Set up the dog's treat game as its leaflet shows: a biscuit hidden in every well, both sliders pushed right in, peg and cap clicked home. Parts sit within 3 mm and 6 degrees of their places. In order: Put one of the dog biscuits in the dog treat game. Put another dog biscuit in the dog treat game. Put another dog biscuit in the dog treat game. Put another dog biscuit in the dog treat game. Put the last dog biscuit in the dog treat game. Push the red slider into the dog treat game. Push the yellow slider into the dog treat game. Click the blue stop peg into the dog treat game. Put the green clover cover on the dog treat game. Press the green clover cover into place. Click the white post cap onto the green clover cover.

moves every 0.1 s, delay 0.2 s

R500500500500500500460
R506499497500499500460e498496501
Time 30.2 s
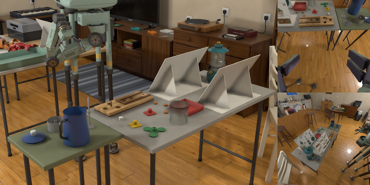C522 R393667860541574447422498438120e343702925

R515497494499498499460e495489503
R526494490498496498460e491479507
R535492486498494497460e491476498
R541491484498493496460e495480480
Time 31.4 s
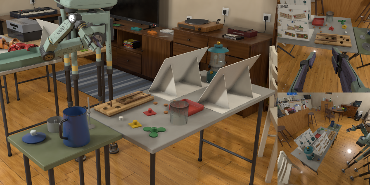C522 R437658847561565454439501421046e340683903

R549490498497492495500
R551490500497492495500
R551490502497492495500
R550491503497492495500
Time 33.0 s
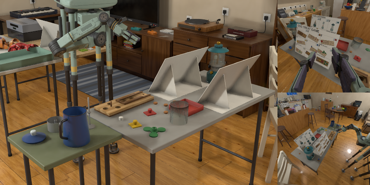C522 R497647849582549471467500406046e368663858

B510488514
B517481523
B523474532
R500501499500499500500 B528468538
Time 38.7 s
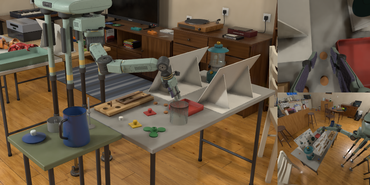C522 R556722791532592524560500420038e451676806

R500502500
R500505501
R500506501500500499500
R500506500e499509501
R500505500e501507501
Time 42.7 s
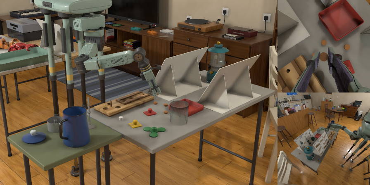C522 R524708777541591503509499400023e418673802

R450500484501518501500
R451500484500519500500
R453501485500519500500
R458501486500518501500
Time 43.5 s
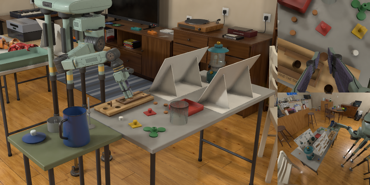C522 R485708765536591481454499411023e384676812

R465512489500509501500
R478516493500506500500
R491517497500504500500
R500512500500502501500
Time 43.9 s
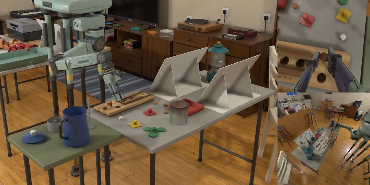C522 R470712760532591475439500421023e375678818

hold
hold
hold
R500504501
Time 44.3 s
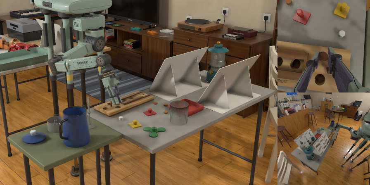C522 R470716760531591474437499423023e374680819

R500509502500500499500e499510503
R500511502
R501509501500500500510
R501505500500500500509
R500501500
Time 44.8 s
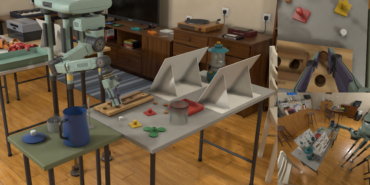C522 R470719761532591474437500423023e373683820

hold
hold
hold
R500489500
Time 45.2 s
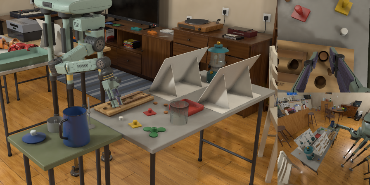C522 R470720761532591474437500423032e373684820

R503480501499499500514
R517480508498498498500
R532486516497498495500
R541492520494497492500
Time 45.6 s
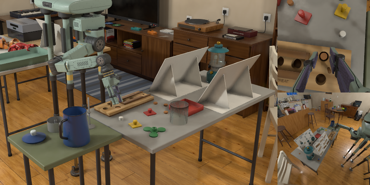C522 R471715761532591473437499422036e374681819

R546496523492495490500
R548498524493495491500
R546499522496496494500
R546501523500496499500
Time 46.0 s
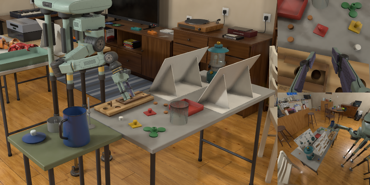C522 R489711770544584468442499419046e378684817

R545502524503496504500
R546503524506495509500
R543505522507495512500
R537511519506497511500e552490486
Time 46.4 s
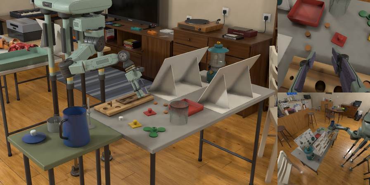C522 R509712780545585471447500415046e392683810

R530517515505498509500
R517519506
R507516500501499501500
R501509499
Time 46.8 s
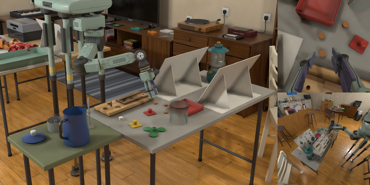C522 R524717787532593481451499413046e415678803

hold
hold
R500500500
R500501500
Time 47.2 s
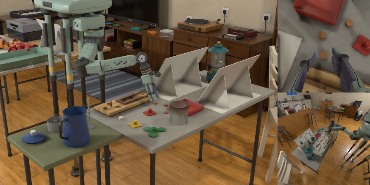C522 R525721787532593482452500413046e416679803

R501507500
R502513499
R502514499
R502512499
R501507500
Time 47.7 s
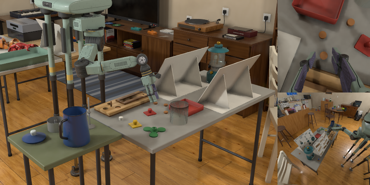C522 R526724787532593482452500413046e417681803

hold
hold
R500500500500500499472
hold
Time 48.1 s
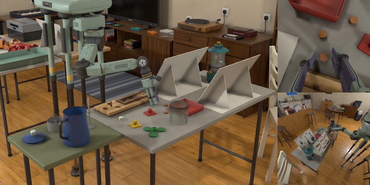C522 R526727787532593482451500413046e417682803

hold
hold
hold
hold
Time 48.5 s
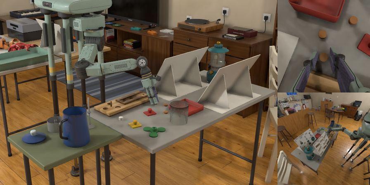C522 R526727787533593482451500413029e416683803

hold
hold
R500500500500500500493
R500500500500500500504
hold
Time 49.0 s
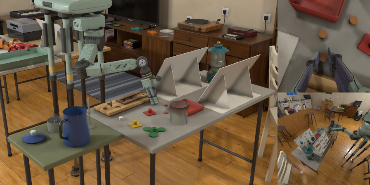C522 R526727787533593482452500413023e416683803

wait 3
R500490500500502500500
R499479499500504500500
R497468497499507499500
R493463493498511498500
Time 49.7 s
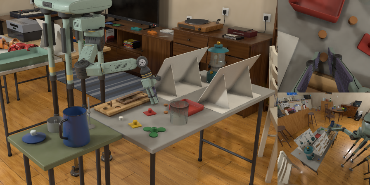C522 R526725787533593481450500413023e416682803

R483469485497514497500
R474481477496515495500
R467490470495516494500
R463495468495516495500
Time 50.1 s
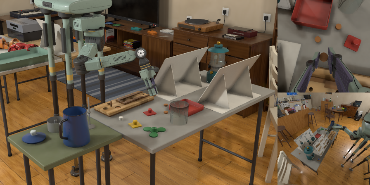C522 R522711784532591474438499422023e414675802

R460498468495515496500
R459500471496514497500
R457501474497514498500e472508511
R455500478499515500500
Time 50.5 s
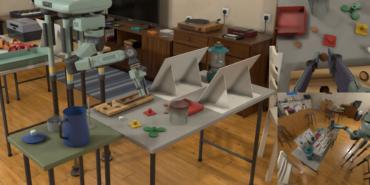C522 R506708770532586460421500438023e400676806

R453500483502515501500
R451500486504515502500
R450501490506514503500
R451501493507514503500
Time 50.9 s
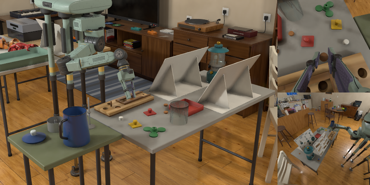C522 R487708761523585452410500457023e387679811

R451502495508516503500
R456503496507516502500
R463508496506513502500
R469513497504510501500
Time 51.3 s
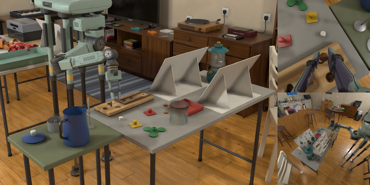C522 R465709757510590457402501478023e378678816

R482516499502506500500
R494515500501503500500
R500510500500502501500
hold
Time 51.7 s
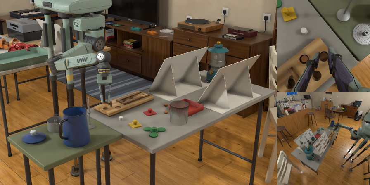C522 R452714756503592462400501493023e372680820

hold
hold
R501504500
R501509500
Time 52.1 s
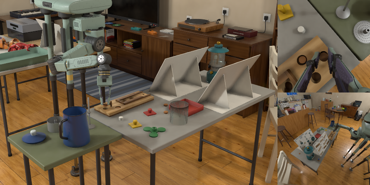C522 R452716756502592462400500495023e373681820

R500510500
R500507500500500500510
R500504500501500500508
hold
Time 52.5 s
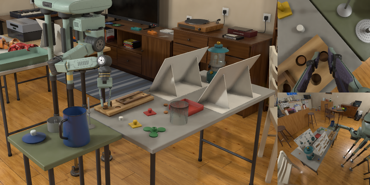C522 R452719756502592462400500495023e373682820

R500500500
hold
hold
hold
R500489500499498499500
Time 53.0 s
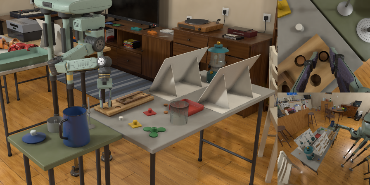C522 R452720756502593463400500495031e373682820

R502479500499496499515
R514477500499494500500
R529481499497491500500
R540488498495487499500
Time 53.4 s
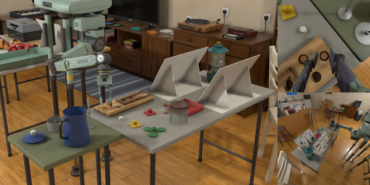C522 R453714756504592462400501491036e372680820

R545494498493484498500
R549497499492484497500
R552499499492485497500
R554500501493484497500
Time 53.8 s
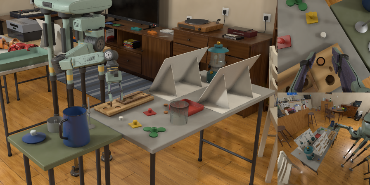C522 R471709755514589456404501471046e380677815

R552500505494485497500
R552499509496485497500
R551499512499485499500
R550500517501485500500
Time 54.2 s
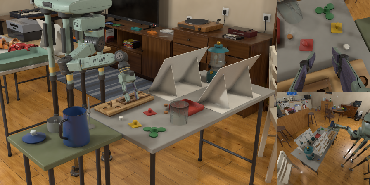C522 R494709757527584453413500450046e391678809

R547500521503486502500
R546501524504485503500
R544502526504485504500e539497493
R542505527504485505500
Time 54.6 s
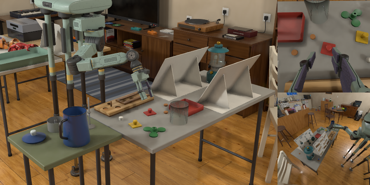C522 R515709764535586463426500432046e405676804

R539510525504485505500
R533519521503487504500
R525525517501489502500
R517523513500492501500
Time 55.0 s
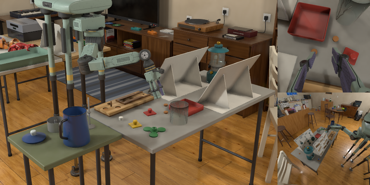C522 R533713775535591476444500417046e422675802

R510516507500496500500
R505509504
hold
hold
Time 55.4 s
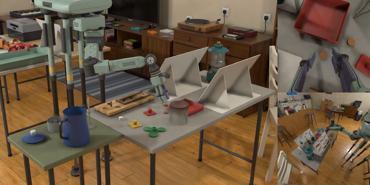C522 R540721780536591480452500412046e429678802

hold
R501505499
R502511498
R502512499500501500500
R502509499
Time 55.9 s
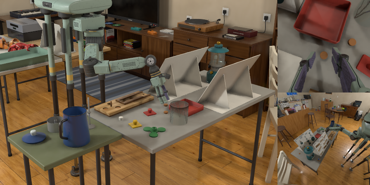C522 R540722780536591480452500412046e429679802

R501505500
hold
hold
R500500499500500500472
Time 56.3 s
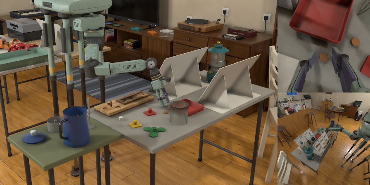C522 R541726780536591480451500413046e430681803

hold
R500500500
hold
hold
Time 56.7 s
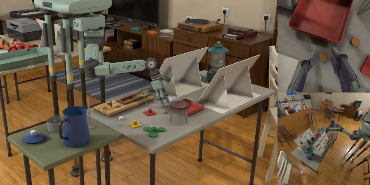C522 R541727779536591480451500413040e430681803

hold
hold
R500500500500500500493
R500500500500500500504
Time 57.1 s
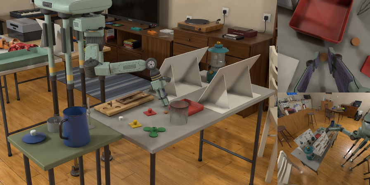C522 R541727779536591480451500413023e430681803

hold
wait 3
R496491502500501500500
R491480504500503500500
R482471506499506498500
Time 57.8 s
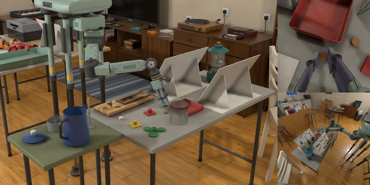C522 R541727779536591480451500413023e430681803

R473468508498508495500
R463472506495507492500
R456480501493507491500
R451487497493510490500e443515513
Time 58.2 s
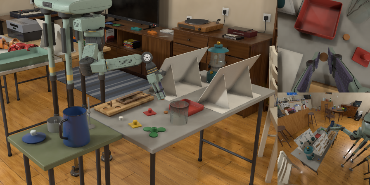C522 R534715782538589475444500417023e422677802

R449491495493512491500
R449495493494513493500
R448498492496513496500
R448500492500512500500
